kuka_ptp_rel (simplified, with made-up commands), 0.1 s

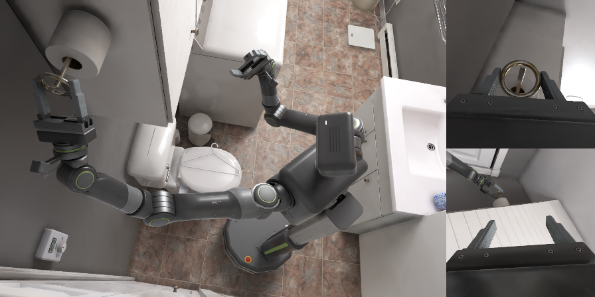R joints 56 -6 106 101 -44 46, 481 44 1659, -8 73 68, -18 -68 71, 90. L joints 85 75 52 133 -42 152, 504 571 1929, 56 -36 75, -71 -67 21, 70. Torso joints 939. Camera 44 569 2459, 27 -31 -91, -61 -78 9

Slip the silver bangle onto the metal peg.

R: PTP_REL {A1 0.00, A2 -0.02, A3 0.04, A4 -0.05, A5 0.00, A6 0.04}
L: PTP_REL {A1 -0.91, A2 -0.46, A3 1.19, A4 0.20, A5 1.17, A6 -0.14}
L: GRIP(60.1)
